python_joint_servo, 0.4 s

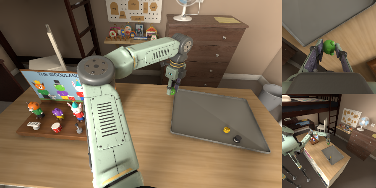R joints -32 106 93 84 74 89 -101, 794 -106 893, 1 0 -100, -76 65 -1, 35. Torso joints 615. Base. Head 5 42. Camera 239 7 1351, 74 6 -67, 9 -100 0
arm.servo_j([-0.558, 1.854, 1.615, 1.459, 1.294, 1.550, -1.758])
arm.gripper.move(0.035)
torso.move(0.615)
base.move(0.000, 0.000, 0.000)
head.move(0.086, 0.733)

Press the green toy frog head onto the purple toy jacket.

arm.servo_j([-0.917, 1.931, 1.471, 1.750, 1.199, 1.594, -1.861])
arm.gripper.move(0.026)
torso.move(0.616)
head.move(0.087, 0.733)
